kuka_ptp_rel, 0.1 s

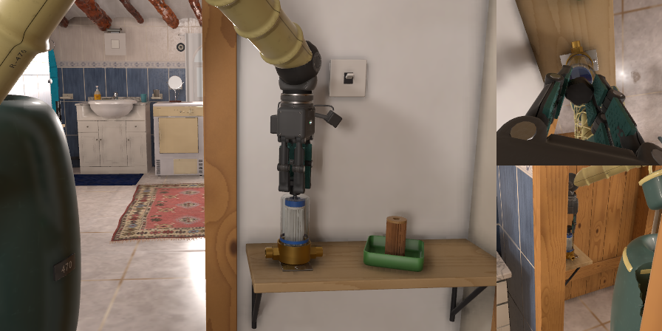R joints 144 -2 59 98 147 65 80, 564 240 990, 0 0 -100, -18 -98 0, 32. Torso joints 442. Camera 665 -703 1194, -20 96 -18, 98 20 0

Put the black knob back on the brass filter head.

PTP_REL {A1 0.09, A2 -0.10, A3 0.02, A4 0.00, A5 0.05, A6 -0.01, A7 0.28}
GRIP(22.2)
